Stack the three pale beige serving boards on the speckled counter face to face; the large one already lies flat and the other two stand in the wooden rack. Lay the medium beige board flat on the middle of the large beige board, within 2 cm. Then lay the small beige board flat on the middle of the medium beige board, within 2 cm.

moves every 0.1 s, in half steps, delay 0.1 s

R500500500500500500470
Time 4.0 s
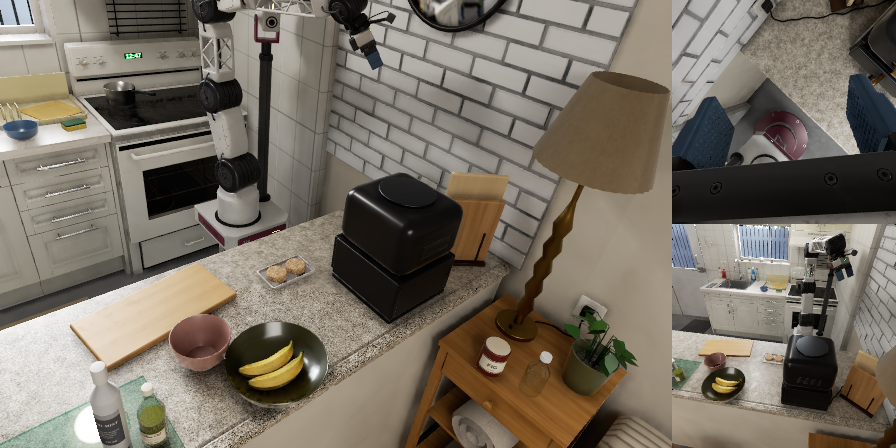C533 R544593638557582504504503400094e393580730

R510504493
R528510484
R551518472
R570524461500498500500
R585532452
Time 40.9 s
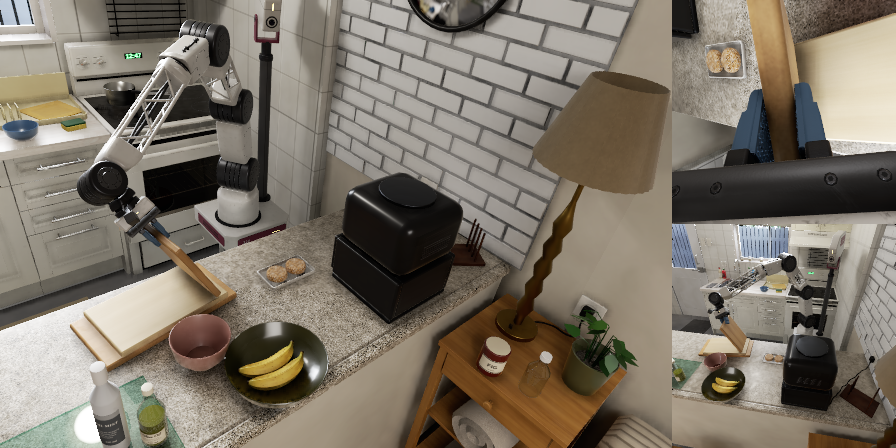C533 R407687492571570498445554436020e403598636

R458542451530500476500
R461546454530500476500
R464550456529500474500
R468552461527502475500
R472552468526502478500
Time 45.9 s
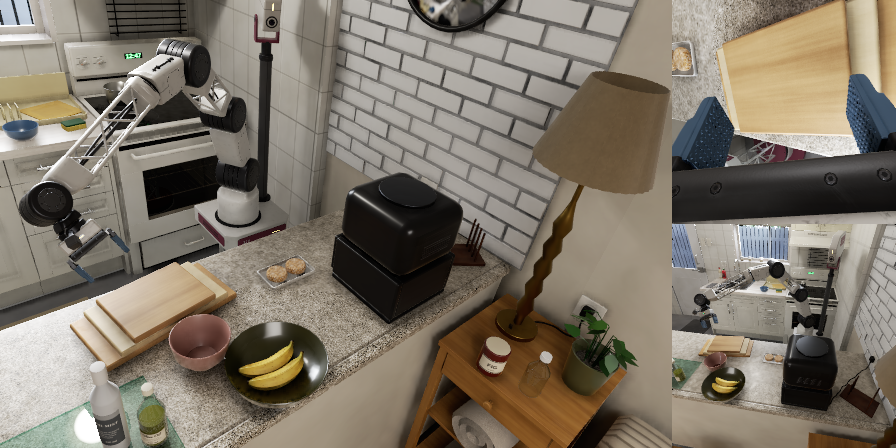C533 R382693474565576490441542431094e393607622

hold
hold
hold
hold
hold
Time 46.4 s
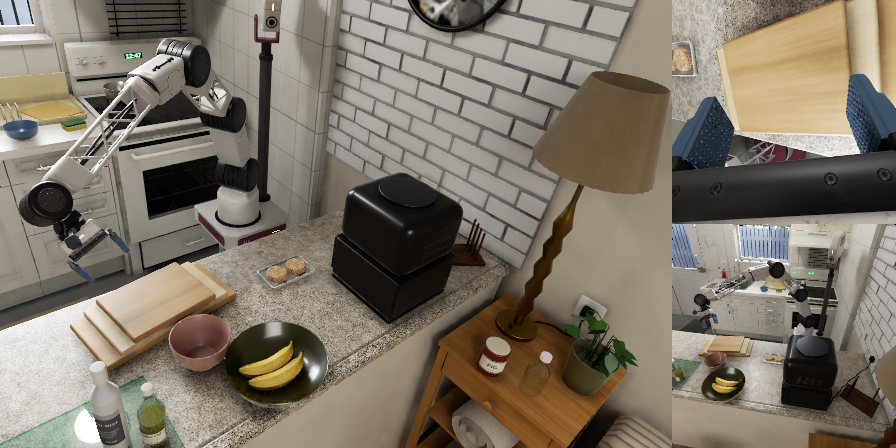C533 R382693474565575490441542431094e393607622

done
